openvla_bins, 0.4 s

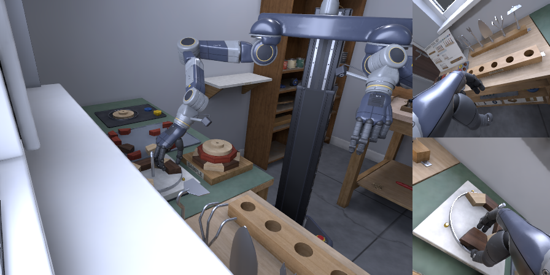R -125 91 927, -4 91 42, -79 23 -56, 46, tips 14 17 124, 24 77 125, 7 78 126, -10 42 57, -22 41 52. L 403 18 713, -4 91 42, 50 -35 80, 52, tips 15 -14 124, 24 -80 125, 7 -80 125, -10 -40 66, -22 -39 60. Base. Camera 533, 4 -91 -42

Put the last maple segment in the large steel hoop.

128 128 128 128 128 128 119 129 128 128 128 127 128 127 126 128 128 127 131 129 126 132 128 128 128 128 128 128 137 128 128 128 128 128 128 128 128 128 128 128 128 128 128 128 128 128 128
